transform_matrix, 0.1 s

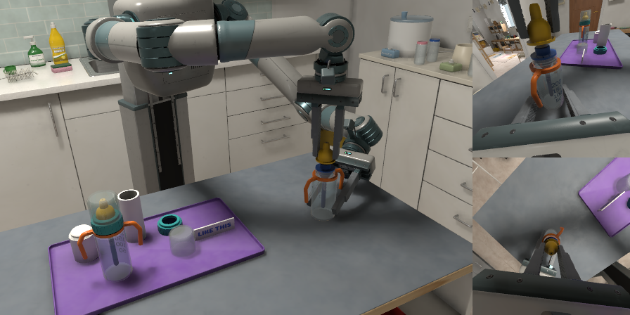R 735 -59 171, 0 1 -100, -91 -41 0, 33. L 735 -60 32, 16 -90 -41, -98 -18 0, 57. Base. Camera 1229 -753 563, -68 59 -43, 67 74 -4
right matrix: 0.409 -0.913 -0.002 0.735 -0.912 -0.409 0.007 -0.059 -0.007 -0.001 -1.000 0.171; gripper: 0.033
left matrix: 0.069 -0.984 0.162 0.735 -0.400 -0.176 -0.899 -0.060 0.914 -0.003 -0.406 0.032; gripper: 0.057
base: 0.000 0.000 0.000

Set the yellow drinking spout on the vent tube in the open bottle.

right matrix: 0.411 -0.912 -0.003 0.734 -0.912 -0.411 0.007 -0.059 -0.007 0.000 -1.000 0.160; gripper: 0.029
left gripper: 0.053
